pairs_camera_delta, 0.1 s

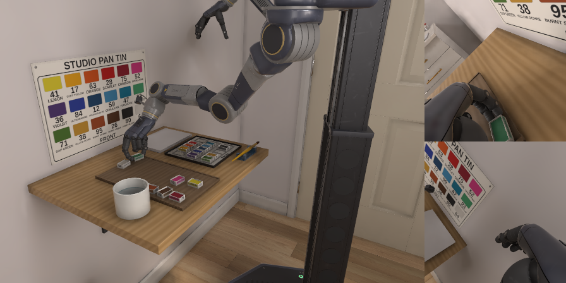R -1 -432 1304, 0 93 37, -98 -7 17, 96, tips 15 -12 123, 21 106 124, 4 106 125, -13 107 122, -28 104 102. L -271 46 1140, -1 93 36, 67 -26 69, 39, tips 15 -19 124, 24 -73 125, 6 -73 125, -10 -40 66, -21 -39 60. Base. Camera 495, 0 -93 -37

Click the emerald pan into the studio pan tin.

R: position x=+0 y=+0 z=+0 | L: grip=-18 thumb thumb_x=+2 thumb_y=-25 thumb_z=-7 index index_x=-1 index_y=+12 index_z=-3 middle middle_x=-1 middle_y=+11 middle_z=-4 ring ring_x=+0 ring_y=+0 ring_z=-3 little little_x=+0 little_y=+0 little_z=-3 | base forward=+0 left=+0 turn_left=+0.0
